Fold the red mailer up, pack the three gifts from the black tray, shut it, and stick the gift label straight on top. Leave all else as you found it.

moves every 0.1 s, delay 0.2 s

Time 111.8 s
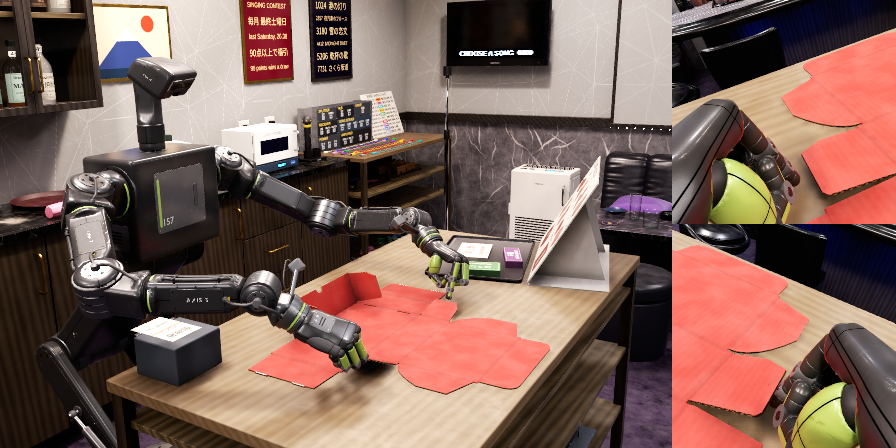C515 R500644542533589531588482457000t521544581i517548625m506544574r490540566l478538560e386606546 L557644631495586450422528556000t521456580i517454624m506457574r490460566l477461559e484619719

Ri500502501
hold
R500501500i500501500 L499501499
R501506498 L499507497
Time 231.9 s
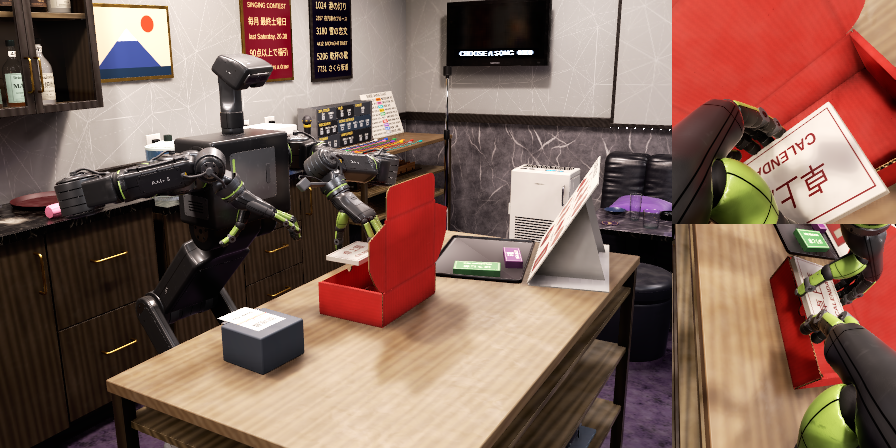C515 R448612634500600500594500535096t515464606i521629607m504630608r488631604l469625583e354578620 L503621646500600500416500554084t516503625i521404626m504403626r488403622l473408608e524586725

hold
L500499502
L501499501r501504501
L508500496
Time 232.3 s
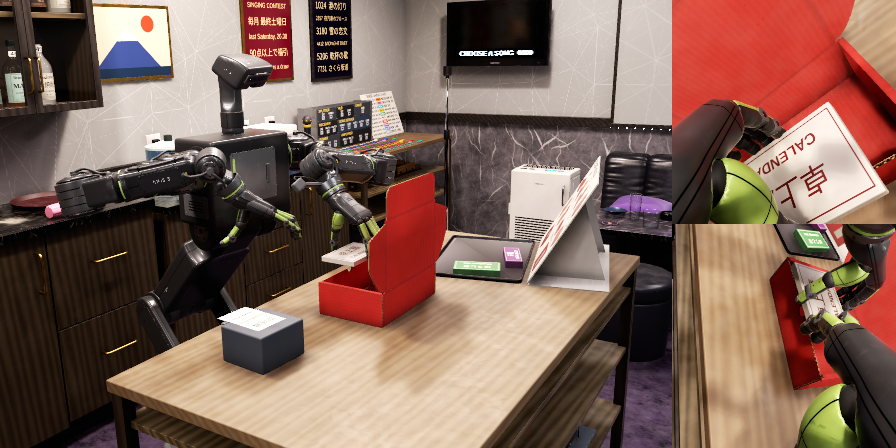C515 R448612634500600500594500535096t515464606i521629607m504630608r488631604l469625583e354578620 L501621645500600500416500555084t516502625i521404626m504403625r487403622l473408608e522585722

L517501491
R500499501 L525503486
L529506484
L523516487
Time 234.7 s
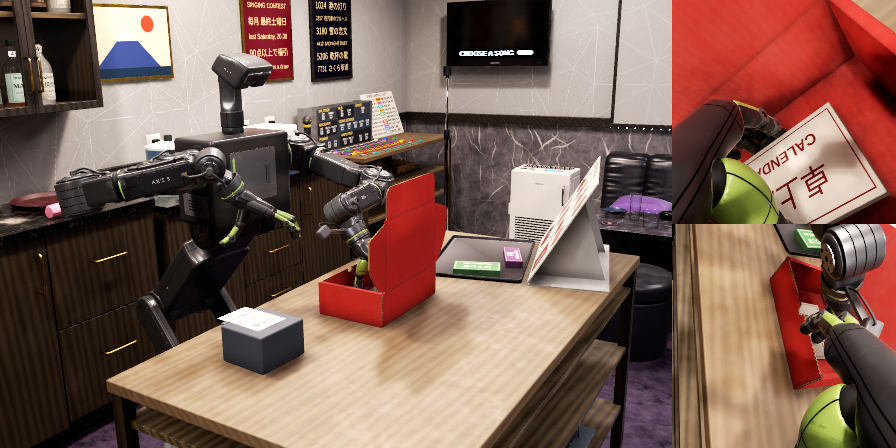C515 R448612634500600500594500535096t515464606i521629607m504630608r488631604l469625583e354578620 L515647635500600500416500555088t516506624i521402626m504402625r488402622l472406607e519598722

Lt500504499i500495499m501491500
Lm501497500l499497498
Lm500502500
hold
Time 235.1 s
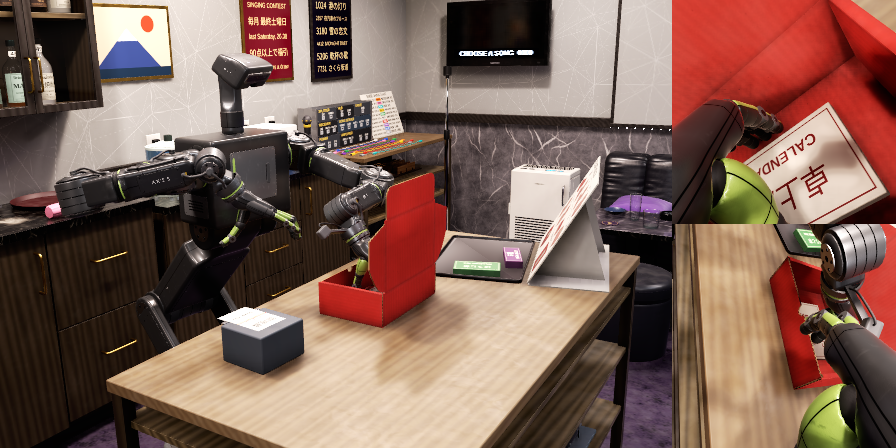C515 R448612634500600500594500535096t515464606i521629607m504630608r488631604l469625583e354578620 L515647635500600500417500555096t516512623i521394624m504391625r488394622l472395602e519598722

hold
L499497502
L499490502
L500480501
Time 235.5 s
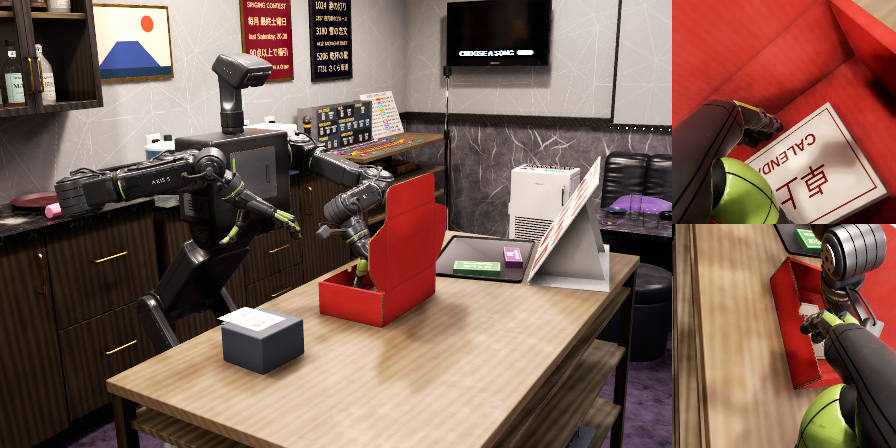C515 R448612634500600500594500535096t515464606i521629607m504630608r488631604l469625583e354578620 L515647635500600500416500555096t515513623i521394624m504393625r488393622l472395602e519598722

L499472501
L498466502e503481499
L498459505501501500500
L498456509501502500500t500499500i500503501r500503500l500503502
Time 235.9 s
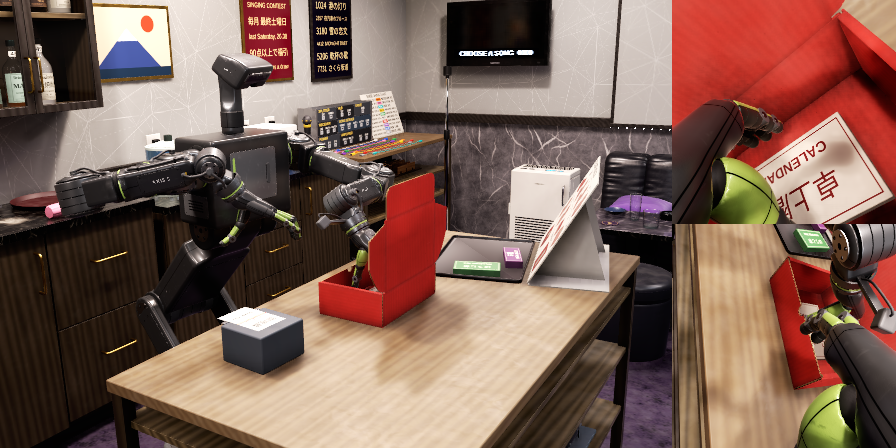C515 R448612634500600500594500535096t515464606i521629607m504630608r488631604l469625583e354578620 L514640635500600499416500555096t515513623i521394624m504393625r488393622l472395602e520594722

L502466524500507500500t500494502i500506502m500502500
L507478540500513500500t500497501i500503501m500504500
L511487549500515500500e529498549
L512492552500516501500e526500555
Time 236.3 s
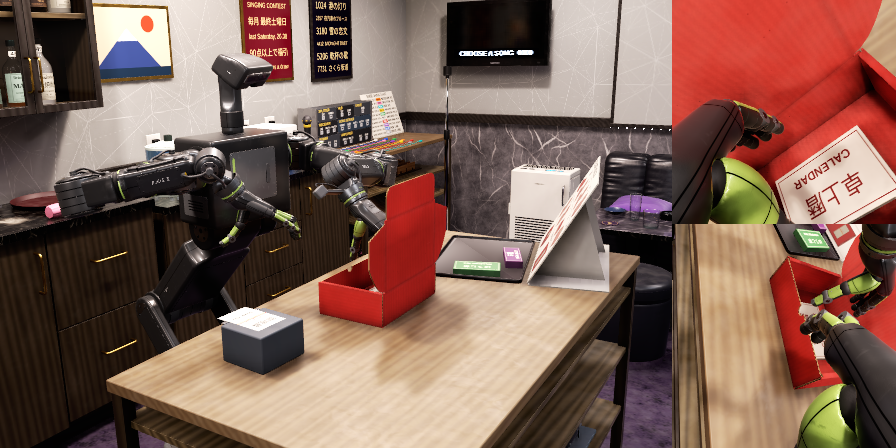C515 R448612634500600500594500535096t515464606i521629607m504630608r488631604l469625583e354578621 L514623640500600500419500559096t516511623i521397625m504394625r488396622l472397603e524586726

L512495552500518501500i500499500e522503560
L513496551500518501500e517501562
L517499548501518500500
L522499544501518500500
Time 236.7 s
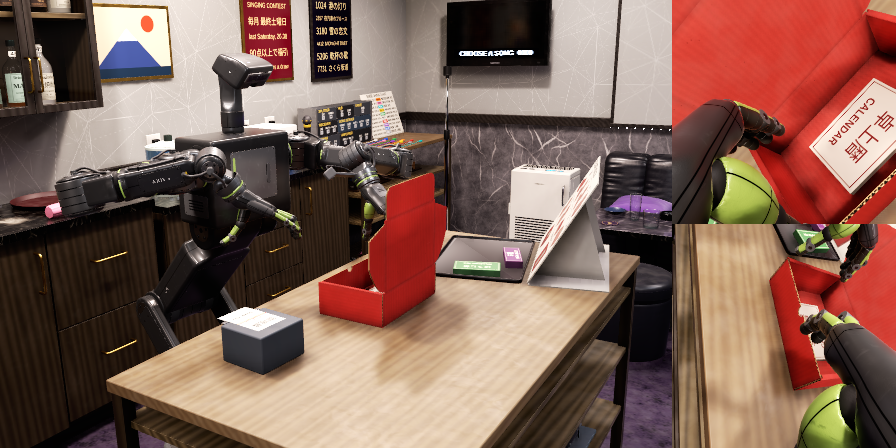C515 R448612634500600500594500535096t515464606i521629607m504630608r488631604l469625583e354577621 L520619662500600499436501577096t515509624i521398625m504397625r488396622l472398604e537586749

L528501538501518501500
L533503532500518501500
L538507525500518501500
L543509520500518500500
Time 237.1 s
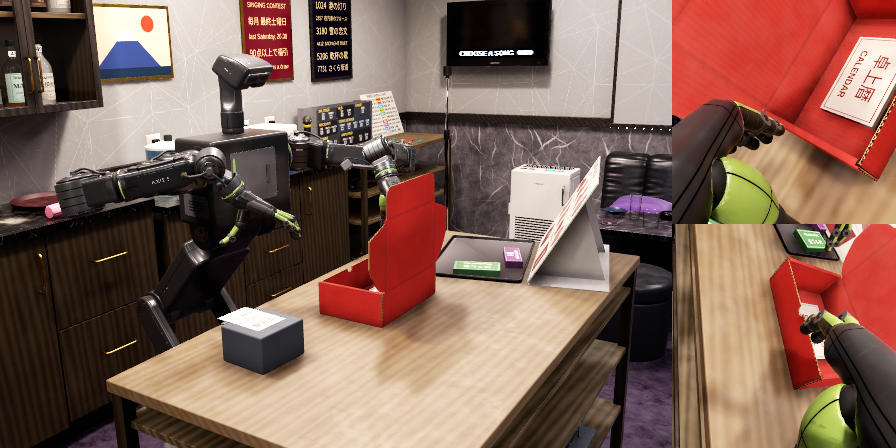C515 R448612634500600500594500535096t515464606i521629607m504630608r488631604l469625583e353578621 L530619680500600500459500591096t515509624i521398625m504397625r488396622l472398604e541587774

L547510513500518500500
L548511508500518500500
L549513503500517500500
L549513501500516499500
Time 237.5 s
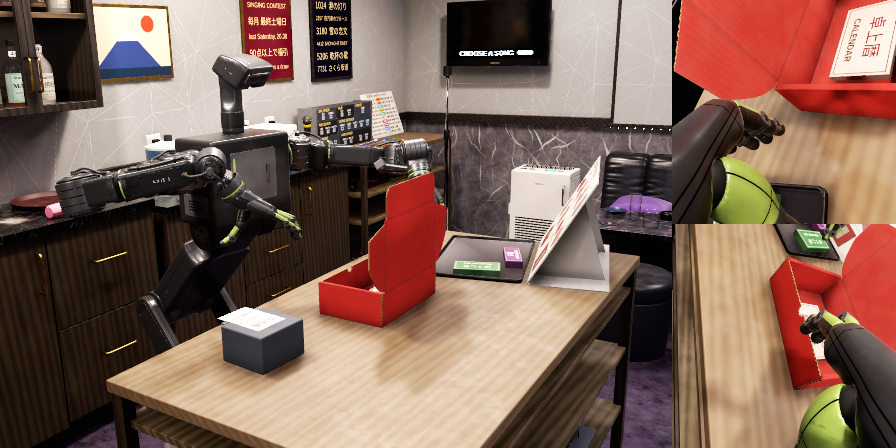C515 R448612634500600500594500535096t515464606i521629607m504630608r488631604l469625583e354578620 L549623688499600500485500599096t515509624i521398625m504397625r488396622l472398604e540589785

L547512501500515499500
L544511502500514499500
L535509501500512499500
L525506501500509499500
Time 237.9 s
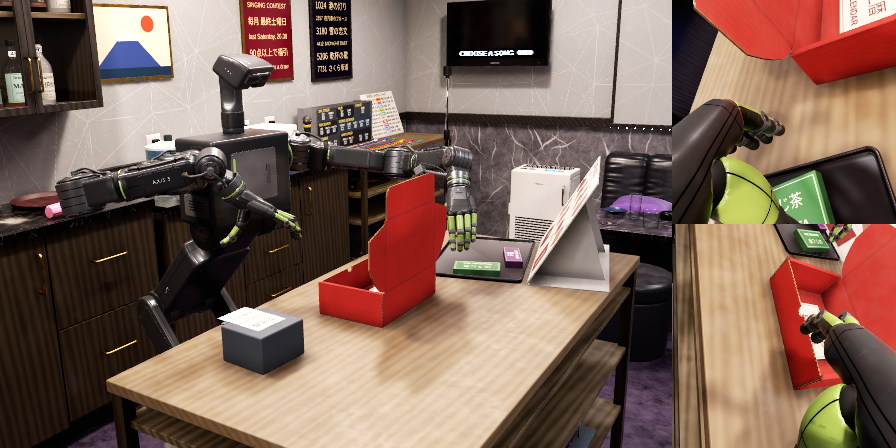C515 R448612634500600500594500535096t515464606i521629607m504630608r488631604l469625583e354578621 L570628687499600500509500600096t515509624i521398625m504397625r488396622l472398604e540592775

L513502501
L504500502500501499500
L500499502
hold
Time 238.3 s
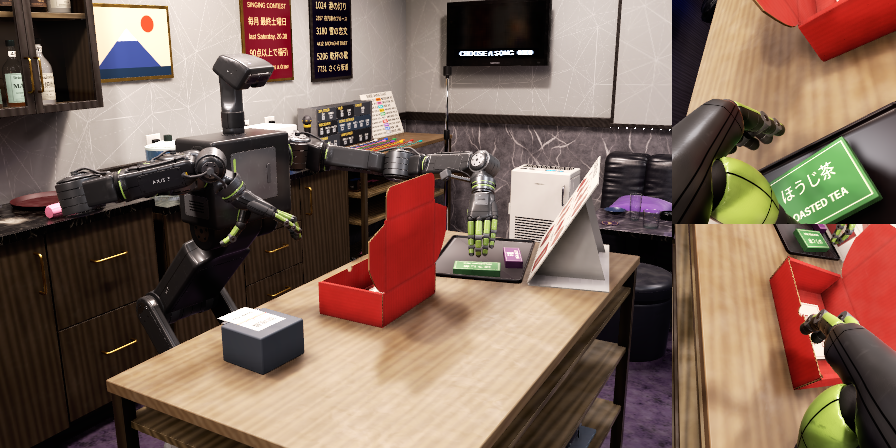C515 R448612634500600500594500535096t515464606i521629607m504630608r488631604l469625583e353578621 L582631687499600500522500597096t515509624i521398625m504397625r488396622l472398604e539591762

L500501501
L500508501
L499516501500499500500
L499521501
